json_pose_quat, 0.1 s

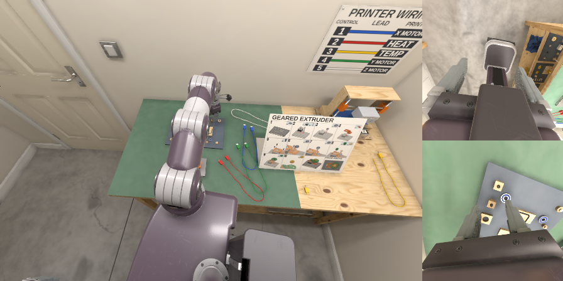R 63 -721 907, -1 0 -100, -58 82 0, 48. L 387 145 1072, 0 0 -100, 0 -100 0, 94. Base. Head -79 58. Camera -47 -71 1702, 10 -52 -85, -98 -18 0
{"right": {"position": [0.063, -0.721, 0.907], "rotation": [0.005, 0.302, -0.953, -0.001], "gripper": 0.048}, "left": {"position": [0.387, 0.145, 1.072], "rotation": [0.000, -1.000, 0.000, 0.000], "gripper": 0.094}, "base": [0.000, 0.000, 0.000], "head": [-1.386, 1.015]}

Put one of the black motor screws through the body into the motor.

{"right": {"position": [0.064, -0.722, 0.903], "gripper": 0.013}, "left": {"rotation": [0.000, -1.000, 0.000, 0.001]}}
